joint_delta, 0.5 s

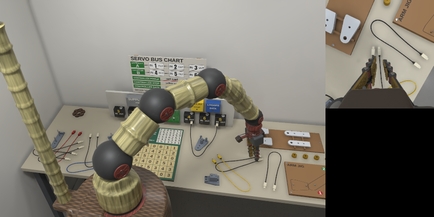R joints 39 55 29 60 -7 27 24, 599 -476 59, 9 -14 -99, -84 -54 0, 21. Torso joints 355. Base. Camera -543 -373 1264, 74 24 -63, 27 -96 -5

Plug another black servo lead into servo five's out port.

R498520508494496479501500
